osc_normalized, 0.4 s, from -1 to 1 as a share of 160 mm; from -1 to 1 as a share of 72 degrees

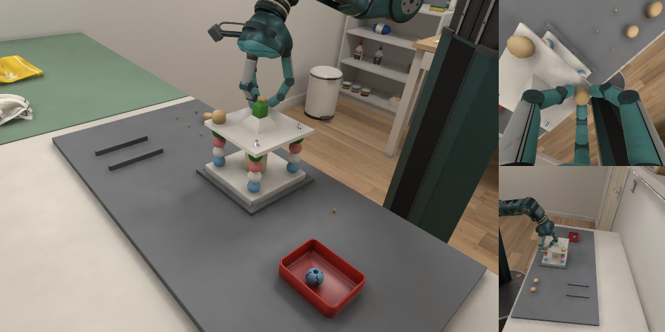R 399 183 155, 0 -1 -100, -56 -83 0, 27, tips 0 -22 152, 18 11 152, -19 11 152. Base. Camera 425 835 429, -1 -83 -56, -100 -2 5

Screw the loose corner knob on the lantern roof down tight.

[0.002, 0.004, 0.000, -0.001, 0.002, 0.666, 0.68, 0.000, 0.016, 0.000, -0.002, -0.003, 0.006, 0.015, -0.009, 0.000, 0.000, 0.000, 0.000]
